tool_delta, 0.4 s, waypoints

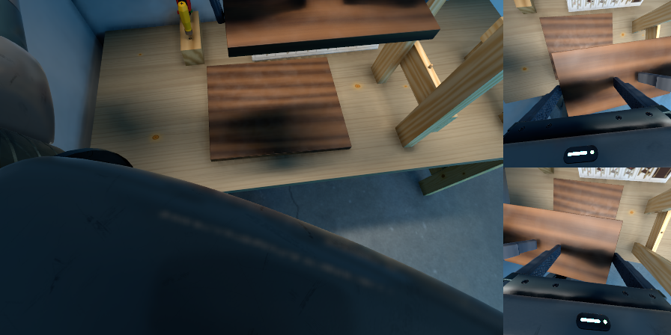R 219 261 413, -20 98 -2, 97 20 11, 128. L 15 262 389, 20 98 2, 97 -20 12, 128. Base. Head 22 68. Camera 704, 0 93 37, 100 0 0

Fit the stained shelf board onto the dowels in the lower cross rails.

R481491408506499498500 L480550415494500499500 B500500500 E500500
